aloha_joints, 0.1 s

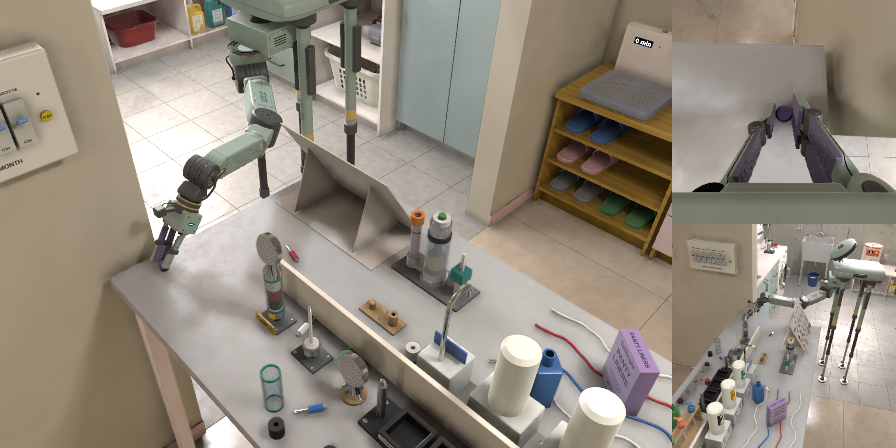R joints -60 88 68 45 93 69 23, 907 428 914, 60 -4 -80, -6 -100 0, 21. Torso joints 618. Base. Camera 1426 1513 1944, -56 -53 -64, -68 74 -1
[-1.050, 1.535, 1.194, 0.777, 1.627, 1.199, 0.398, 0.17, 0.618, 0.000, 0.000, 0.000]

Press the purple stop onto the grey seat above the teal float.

[-1.050, 1.535, 1.194, 0.777, 1.627, 1.199, 0.398, 0.08, 0.618, 0.000, 0.000, 0.000]
